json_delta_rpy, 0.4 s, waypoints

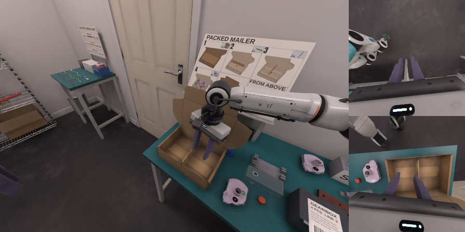R 453 -102 132, -4 7 -100, 77 64 1, 46. L 280 400 239, 0 0 -100, 58 82 0, 25. Base. Head 0 39. Camera 156 1 562, 77 1 -64, 1 -100 0

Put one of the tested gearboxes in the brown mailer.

{"right": {"position": {"x": -59.5, "y": -70.5, "z": -10.0}, "rotation": {"roll": 9.3, "pitch": 8.2, "yaw": -32.5}, "grip": 0.47}, "left": {"position": {"x": 0.8, "y": -0.3, "z": 0.4}, "rotation": {"roll": 0.2, "pitch": 0.1, "yaw": 0.0}}}
